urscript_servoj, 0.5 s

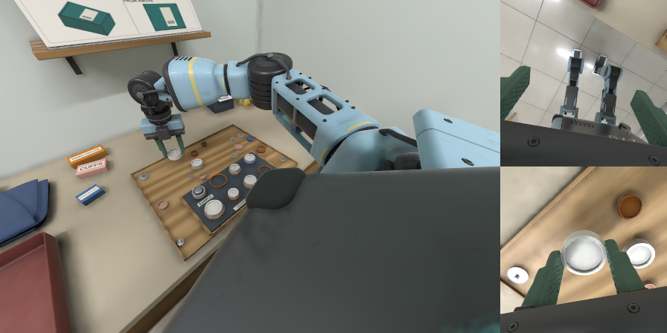R joints 131 40 -104 71 -80 83 -109, 630 -317 65, 1 1 -100, -67 -75 -2, 46. L joints 157 34 -78 115 130 -104 88, 345 123 320, 0 0 -100, 0 -100 0, 110. Torso joints 333. Base. Head -60 45. Camera 180 -70 436, 36 -61 -71, -86 -51 0
servoj([2.2845, 0.7035, -1.8200, 1.2427, -1.4043, 1.4544, -1.8977]) # right
rq_move(149) # right
servoj([2.7332, 0.5987, -1.3690, 1.9990, 2.2696, -1.8131, 1.5424]) # left
rq_move(0) # left
set_torso([0.333])
set_base([0.000, 0.000, 0.0000])
set_head([-1.0385, 0.7901])

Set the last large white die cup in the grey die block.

servoj([2.3935, 0.9798, -1.8394, 1.7849, -1.4328, 1.4799, -1.6336]) # right
rq_move(157) # right
servoj([2.7305, 0.5986, -1.3664, 1.9997, 2.2684, -1.8144, 1.5439]) # left
set_head([-1.0385, 0.7885])
